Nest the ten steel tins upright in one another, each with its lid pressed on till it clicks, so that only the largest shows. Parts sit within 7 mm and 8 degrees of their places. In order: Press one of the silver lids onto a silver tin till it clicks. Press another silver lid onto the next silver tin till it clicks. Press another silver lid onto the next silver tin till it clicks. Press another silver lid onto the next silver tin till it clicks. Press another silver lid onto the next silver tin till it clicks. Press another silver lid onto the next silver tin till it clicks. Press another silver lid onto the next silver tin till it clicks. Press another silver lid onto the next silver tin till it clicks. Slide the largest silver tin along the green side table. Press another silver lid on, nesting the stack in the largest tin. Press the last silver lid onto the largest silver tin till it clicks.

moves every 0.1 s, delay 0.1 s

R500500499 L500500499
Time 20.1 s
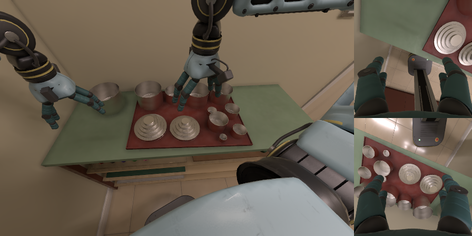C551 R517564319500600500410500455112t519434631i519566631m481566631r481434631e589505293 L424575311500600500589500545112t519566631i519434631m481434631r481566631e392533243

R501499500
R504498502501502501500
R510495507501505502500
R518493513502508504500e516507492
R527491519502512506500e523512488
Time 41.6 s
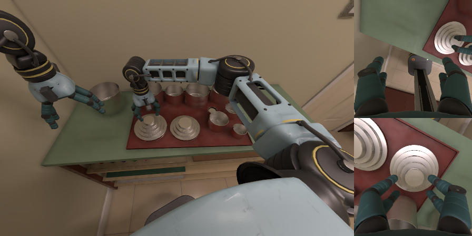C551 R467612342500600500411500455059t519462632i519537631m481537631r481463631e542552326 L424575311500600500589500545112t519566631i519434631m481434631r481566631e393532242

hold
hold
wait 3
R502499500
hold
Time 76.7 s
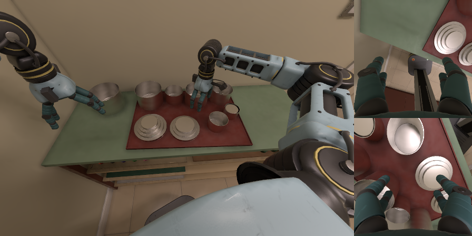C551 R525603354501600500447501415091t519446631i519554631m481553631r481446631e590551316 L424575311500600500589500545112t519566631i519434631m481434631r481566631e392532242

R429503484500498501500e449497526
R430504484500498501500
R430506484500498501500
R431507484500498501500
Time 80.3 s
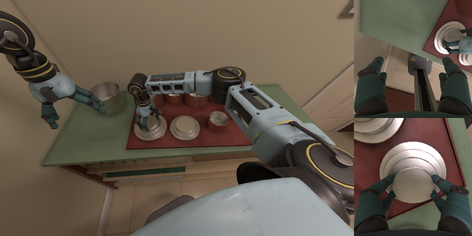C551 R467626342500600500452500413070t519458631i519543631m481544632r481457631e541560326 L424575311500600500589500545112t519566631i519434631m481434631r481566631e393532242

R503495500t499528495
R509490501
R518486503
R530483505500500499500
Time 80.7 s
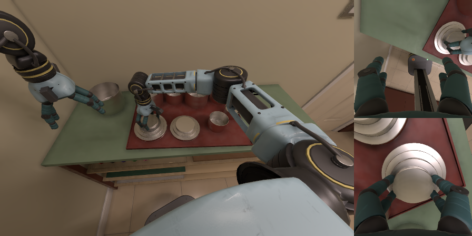C551 R469624343500600500452500413070t519458631i519543631m481544632r481457631e544558326 L424575311500600500589500545112t519566631i519434631m481434631r481566631e393532242

R543482508
R554481510499500498500
R562481512
R566483513498500498500
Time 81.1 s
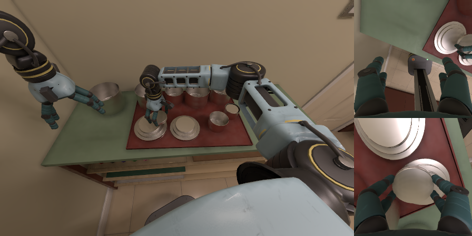C551 R484618346501600500451500413070t519458631i519543631m481544632r481457631e558556327 L424575311500600500589500545112t519566631i519434631m481434631r481566631e393532242

R568485513498500497500e553489492
R569486513
R569487513499500497500
R569488513499500497500
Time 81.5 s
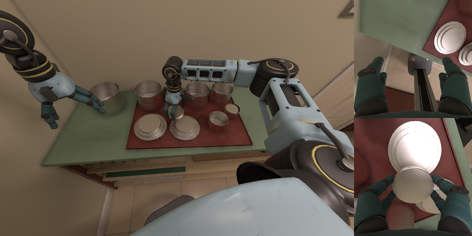C551 R505613350503600498451500413070t519458631i519543631m481544632r481457631e575552323 L424574311500600500589500545112t519566631i519434631m481434631r481566631e392532242

R569489513
R570490513498500497500
R570491514
R570493513498500497500
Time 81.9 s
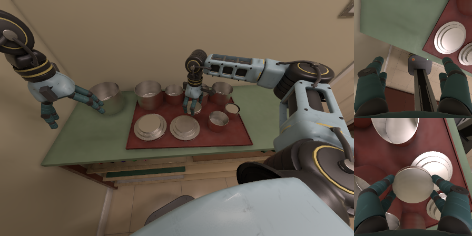C551 R527610355505600497452500413070t519458631i519543631m481544632r481457631e590552316 L424574311500600500589500545112t519566631i519434631m481434631r481566631e392532242

R570494513499500497500
R570495513499500497500
R570496514499500497500
R569499514
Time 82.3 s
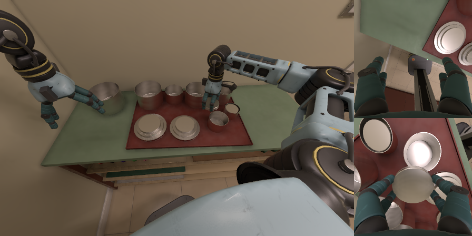C551 R550609360507600495452500413070t519458631i519543631m481544632r481457631e600552308 L424574311500600500589500545112t519566631i519434631m481434631r481566631e392532242

R569502513499500497500
R564506512
R556509510
R542512507500500498500
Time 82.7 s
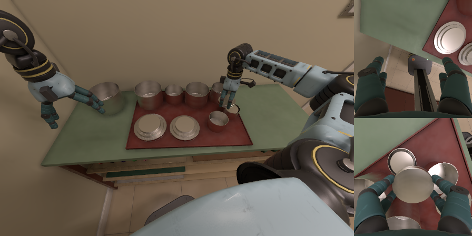C551 R570610364509599494452499413069t519458631i519543631m481544632r481457631e606552302 L424574311500600500589500545112t519566631i519434631m481434631r481566631e392532242

R528513504500500498500
R515511502
R507507500i501455488m501455488r501543489
Ri501455488m501455488r501543489
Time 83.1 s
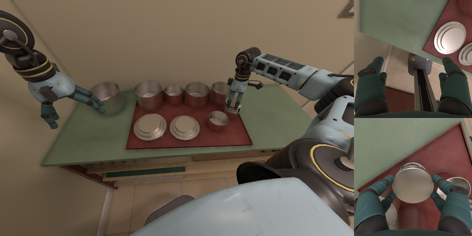C551 R578614365510599494452500413069t519458631i519543631m481544632r481457631e607553300 L424574311500600500589500545112t519566631i519434631m481434631r481566631e392532242

Ri501455487m501455487r501543489
Ri501455487m501455487r501543489
R499499499i501455488m501455488r501543489
Ri501455488m501455488r501543489
Ri501455488m501455488r501543489
R499499499i501455488m501455488r501543489
R498499499i501455488m501455488r501543489
Ri502455488m502455488r502543489
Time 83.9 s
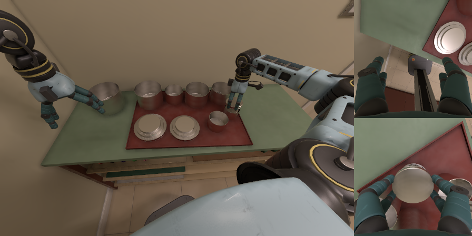C551 R578615366511599494452500413069t519458631i519543631m481544631r481457631e607553300 L424574311500600500589500545112t519566631i519434631m481434631r481566631e392532242

Ri502455488m502455488r502543489
Ri502455488m502455488r502543489
Ri502455488m502455488r502543489
Ri502455488m502455488r502543489
R500500499i502455488m502455488r502543489
R500506498i502455488m502455488r502543489
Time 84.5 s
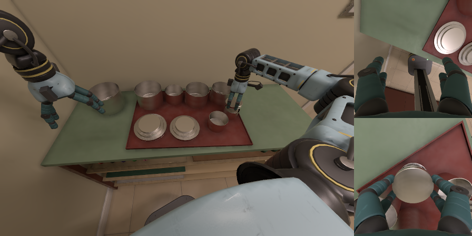C551 R577615366511599494452500413069t519458631i519543631m481544631r481457631e607553301 L424574311500600500589500545112t519566631i519434631m481434631r481566631e392532242

R499513498i502455488m502455488r502543489
R499516498i502455488m502455488r502543489
R499516498i502455488m502455488r502543489
R500512498i502455488m502455488r502543489
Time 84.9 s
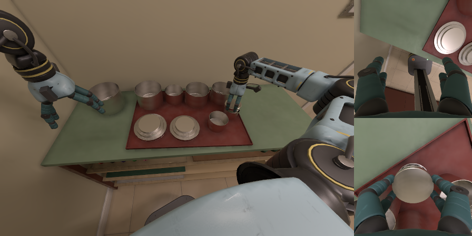C551 R577619366511599494452500413069t519458631i519543631m481544631r481457631e606554301 L424574311500600500589500545112t519566631i519434631m481434631r481566631e392532242

R500508498i502455488m502455488r502543489
R501504498i502455488m502455488r502543489
R502502497i502455488m502455488r502543489
R503500496i502455488m502455488r502543489
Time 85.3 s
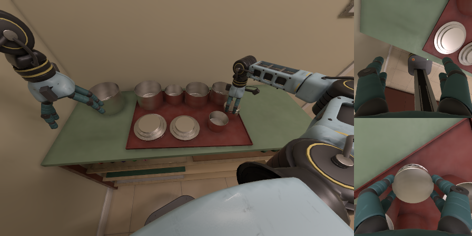C551 R578622365511599494452500413069t519458631i519543631m481544631r481457631e606554301 L424574311500600500589500545112t519566631i519434631m481434631r481566631e392532242

R504500496i502455488m502455488r502543489
R504500496501500503500i502455488m502455488r502543489
R504501497503500506500i502455488m502455488r502543489
R504502497504500508500i502455488m502455488r502543489
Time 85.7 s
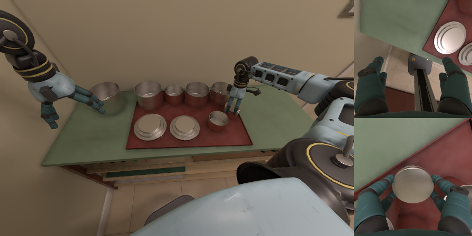C551 R579622364508600495452500413069t519458631i519543631m481544631r481457631e608554299 L424574311500600500589500545112t519566631i519434631m481434631r481566631e392532242

R504502497505500508500i502455488m502455488r502543489
R502503497504500506500i502455488m502455488r502543489
R501503498i502455488m502455488r502543489
R500503498i502455488m502455488r502543489
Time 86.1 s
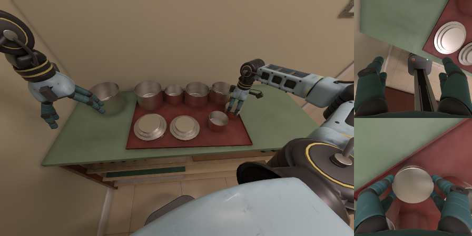C551 R580624364501600499452500412069t519458631i519543631m481543631r481457631e610553296 L424574311500600500589500545112t519566631i519434631m481434631r481566631e392532242

Ri502455488m502455488r503543489
Ri502455488m503455488r503543489
Ri503455488m503455488r503543489
Ri503455488m503455488r503543489
Ri503455488m503455488r503543489
Ri503455488m503455488r503543489
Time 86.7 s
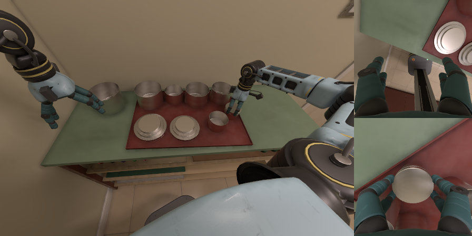C551 R580624364500600500452500412069t519458631i519543631m481543631r481457631e610554295 L424574311500600500589500545112t519566631i519434631m481434631r481566631e392532242

Ri503455488m503455488r503543489
R500498498i503455488m503455488r503543489
Ri503455488m503455488r503543489
Ri503455488m503455488r503543489
Ri503455488m503455488r503543489
Ri503455488m503455488r503543489
R500499499i503455488m503455488r503543489
Ri503455488m503455488r503543489
R500502499i503455488m503455488r503543489
R500507498i503455488m503455488r503543489
R500511498i503455488m503455488r503543489
R500512499i503455488m503455488r503543489
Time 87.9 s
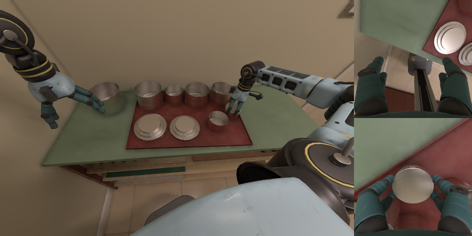C551 R580625364500600500452500412069t519458631i519543631m481543631r481457631e610554296 L424574311500600500589500545112t519566631i519434631m481434631r481566631e392532243

R500515499i503455488m503456488r503543489
R500515499i503456488m503456488r503543489
R501516499
R501515499
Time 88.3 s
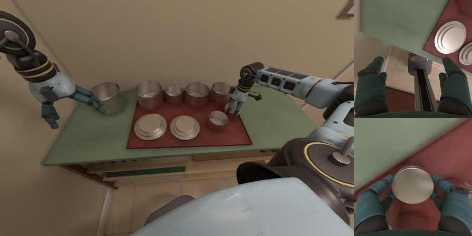C551 R580626366500600500452500413070t519457631i519542631m481543631r481456631e610554298 L424575312500600500589500545112t519566631i519434631m481434631r481566631e393532244

R501512499
R501507499
R501502499
R501499499
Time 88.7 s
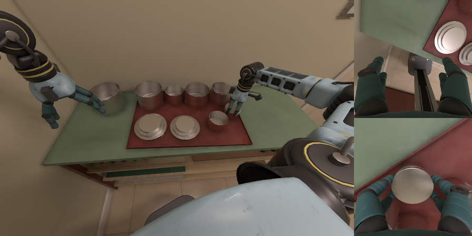C551 R580625365500600500452500413069t519457631i519542631m481542631r481456631e610554297 L424575312500600500589500545112t519566631i519434631m481434631r481566631e393532244

R501495499
R501493499
R500486499
R499477498
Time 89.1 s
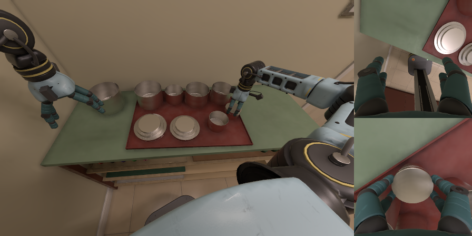C551 R580624364500600499452500412069t519457631i519542631m481542631r481456631e610553295 L424574311500600500589500545112t519566631i519434631m481434631r481566631e392532242

R498465497
R498454497
R492448493
R484447486500498500500
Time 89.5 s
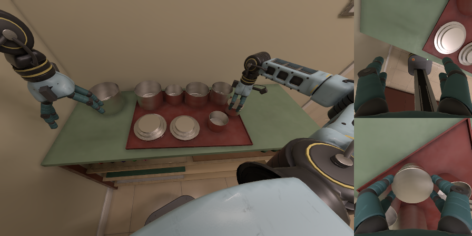C551 R579612363500600500452500413069t519457631i519542631m481542631r481456631e611552294 L424574311500600500589500545112t519566631i519434631m481434631r481566631e392532242

R473452478500497500500
R463460471500496500500
R456472466500495500500
R453485463499494501500
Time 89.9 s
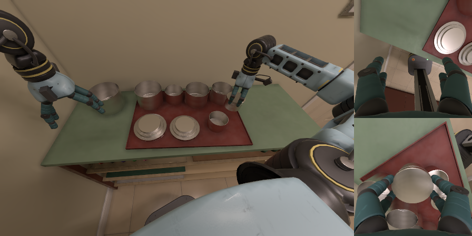C551 R569598356501600500455501411069t519457631i519542631m481542631r481456631e612551293 L424574311500600500589500545112t519566631i519434631m481434631r481566631e392532242

R456499464499495501500
R463512470499496501500
R474519478499497501500
R484520487
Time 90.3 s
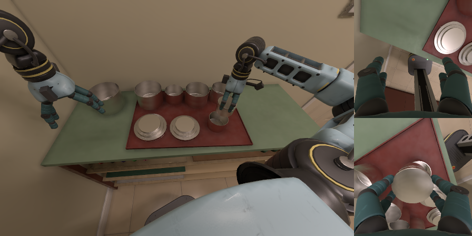C551 R557600347500600500459500409069t519457631i519542631m481542631r481456631e612551293 L424574311500600500589500545112t519566631i519434631m481434631r481566631e392532242

R492515492
R497508496
hold
R499500498
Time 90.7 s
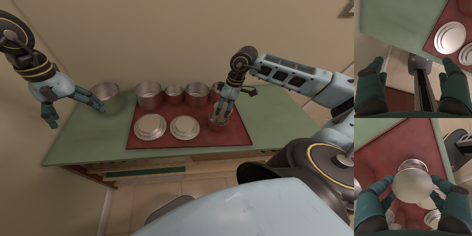C551 R555604345500600499460499408069t519457631i519542631m481542631r481456631e612552293 L424574311500600500589500545112t519566631i519434631m481434631r481566631e392532242

hold
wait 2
R499502499501500499500
R499507498
R499517498
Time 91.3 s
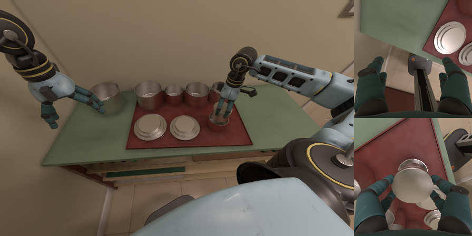C551 R555606345500600500460500408069t519457631i519542631m481542631r481456631e612552293 L424574311500600500589500545112t519566631i519434631m481434631r481566631e392532242

R499525498
R499531498
R499532499
R500526499
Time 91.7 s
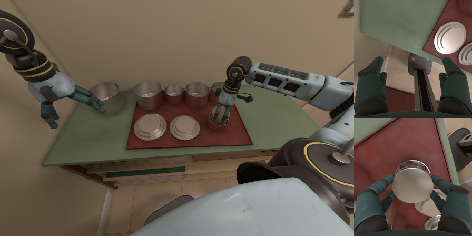C551 R555615345500600500460500408069t519457631i519542631m481542631r481456631e611552294 L424574311500600500589500545112t519566631i519434631m481434631r481566631e392532242

R500517499
R500509498
hold
hold
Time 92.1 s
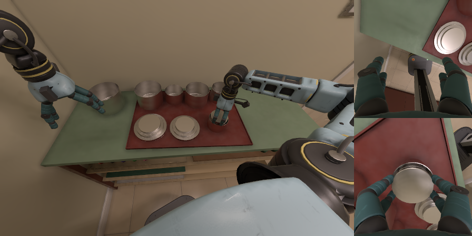C551 R555620345500600500460500408069t519457631i519542631m481542631r481456631e611553294 L424574311500600500589500545112t519566631i519434631m481434631r481566631e392532242

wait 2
Rt500515499i500477497m500477497r500523498
Rt500499500i500501500m500501500r500499500
Rt500498500i500502500m500502500r500498500
Rt500496500i500503500m500503500r500496500
Rt500492500i500508500m500507500r500492500
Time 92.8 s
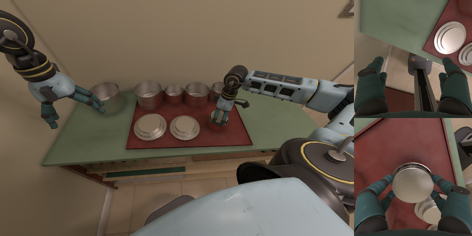C551 R555620345500600500460500408076t520454631i519545631m481546631r481453631e611553294 L424574311500600500589500545112t519566631i519434631m481434631r481566631e392532242

Rt499492500i500508500m500507500r500492500
Rt499496500i500506500m500505500r500497500
Ri500502500
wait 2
R500491499t500491500i500510500m500510500r500491500
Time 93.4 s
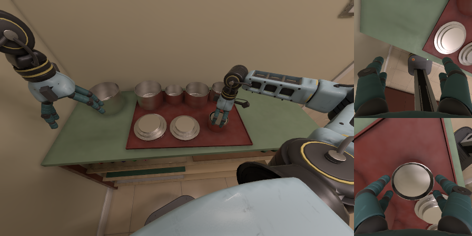C551 R555620345500600500460500408089t519447631i519552631m481552631r481448631e611553294 L424574311500600500589500545112t519566631i519434631m481434631r481566631e392532242

R497482499
R486477497
R472477496i500503500
R457483494
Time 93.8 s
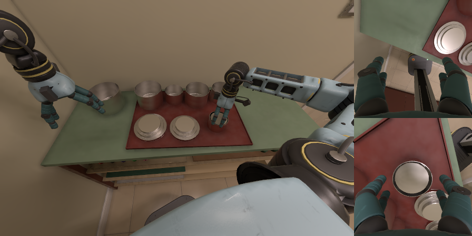C551 R553615345500600500460500408107t519438631i519562631m481561631r481439631e610553296 L424574311500600500589500545112t519566631i519434631m481434631r481566631e392532243

R447489493
R441495492
R439499492
R438504492e461505537
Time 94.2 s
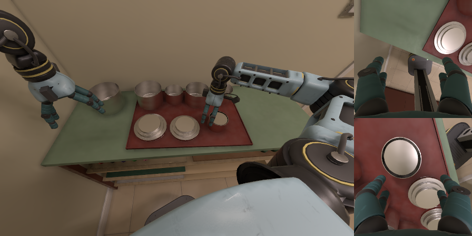C551 R537612343501600500460500408108t519438631i519562631m481562631r481439631e601555307 L424574311500600500589500545112t519566631i519434631m481434631r481566631e392532242

R439508492
R447512493
R457515493
R471516495
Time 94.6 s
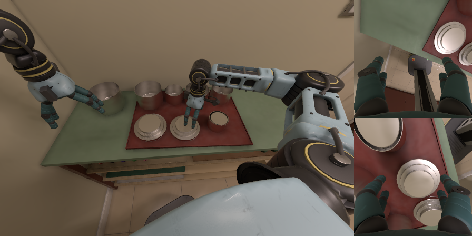C551 R518614341501600500460500408108t519438631i519562631m481562631r481439631e589557317 L424574311500600500589500545112t519566631i519434631m481434631r481566631e393532242

R483515496
R492510498
hold
hold
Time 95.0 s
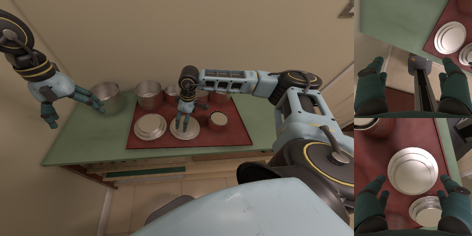C551 R512619340501600500460500408108t519438631i519562631m481562631r481439631e585558319 L424574311500600500589500545112t519566631i519434631m481434631r481566631e392532242

R500500499
hold
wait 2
R501508499
R501517499
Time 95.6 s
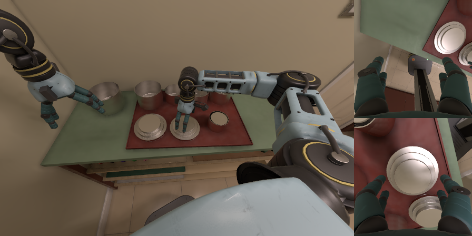C551 R512620341500600500460500408108t519438631i519562631m481562631r481439631e585559319 L424574311500600500589500545112t519566631i519434631m481434631r481566631e392532242

R501523499
R501524499
R501520500
R500515499
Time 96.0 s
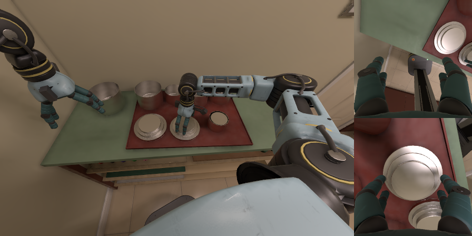C551 R513627341500600500460500408108t519438631i519562631m481562631r481439631e585561318 L424574311500600500589500545112t519566631i519434631m481434631r481566631e392532242

R500508499
hold
hold
hold
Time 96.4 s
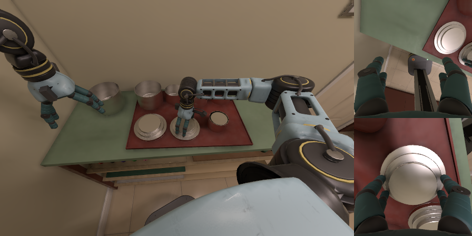C551 R512629341500600500460500408108t519438631i519562631m481562631r481439631e585562318 L424574311500600500589500545112t519566631i519434631m481434631r481566631e392532242

Rt500507501i500494500m500494500r500506500
Rt500513501i500488500m500488500r500512500
Rt500513500i500488500m500488500
Rt500511500i500489500m500489500r500511500
Rt500504500i500493501m500492501r500506501
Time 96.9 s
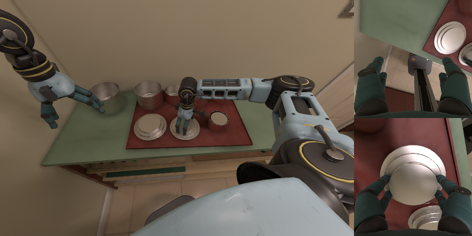C551 R512629341500600500460500408089t519448631i519553631m481554631r481448631e585562318 L424574311500600500589500545112t519566631i519434631m481434631r481566631e392532242

Rt500516501i500474501m500473501r500524501
Rt500527500i500456497m500455497r500541497
Rt499531499i500452494m500451494r500547494
hold
R500496499t499531498r500547493
R502491499
R506483500
R513474500
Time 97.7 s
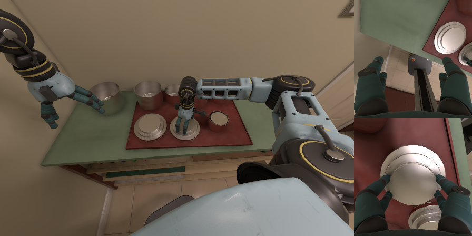C551 R513628341500600500460500408086t520449631i519551631m481552631r481449631e585561318 L424574311500600500589500545112t519566631i519434631m481434631r481566631e392532242

R526467502499500499500
R538463504499500497500
R550464505498500496500
R559467506498500496500
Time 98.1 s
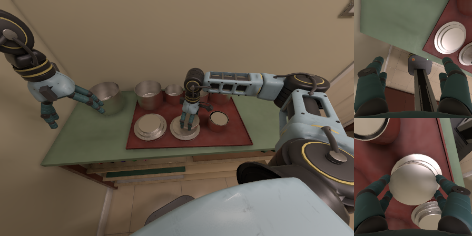C551 R521618342502600500460500408086t520449631i519551631m481552631r481449631e593557314 L424574311500600500589500545112t519566631i519434631m481434631r481566631e392532242

R565473507498500495500
R567479507498500495500
R562489506498500495500
R553497505498500496500
